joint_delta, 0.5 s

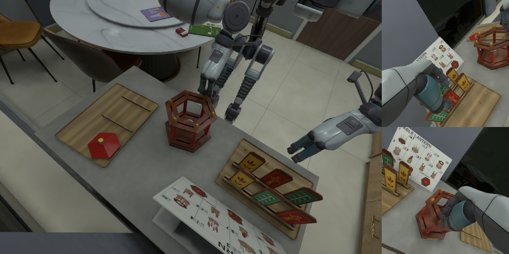R joints 114 28 -103 135 48 -92 109, 517 36 217, 1 -1 -100, 100 -1 1, 0, tips 22 52 153, 33 64 155, 9 63 154. L joints 112 90 -96 124 80 -50 13, 568 405 254, 0 -1 -100, -91 41 0, 40, tips 22 -28 153, 34 -88 155, 9 -88 154. Torso joints 497. Base. Camera 970 216 704, -48 -24 -85, -57 81 9

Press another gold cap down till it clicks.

R486496482492476510506500t501504499i499497499m500498499 L498498498497500502499501t500501500i500500500m500500501 B500500500
